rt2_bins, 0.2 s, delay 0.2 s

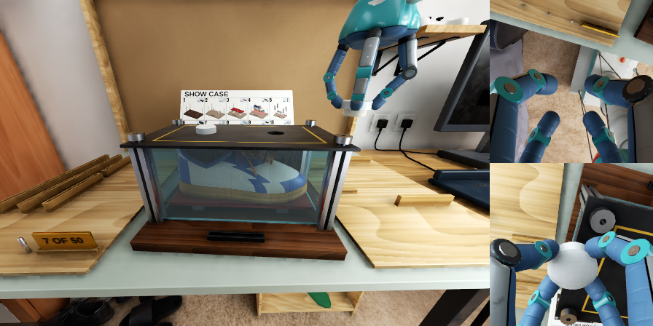R 426 -205 242, -1 0 -100, 63 77 0, 33, tips 0 -22 123, 24 0 122, 0 24 123, -22 0 123. L 364 332 312, 1 0 -100, 84 -54 1, 34, tips 0 24 123, 24 0 123, 0 -24 123, -23 0 123. Base. Head -5 23. Camera 170 -8 253, 92 -8 -39, -8 -100 0

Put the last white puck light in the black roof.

0 146 159 126 128 129 128 218 128 128 128 128 128 128 128 128 128 128 128 128 128 128 128 128 128 128 186 128 128 128 128 128 128 128 128 128 128 128 128 128 128 128 128 128
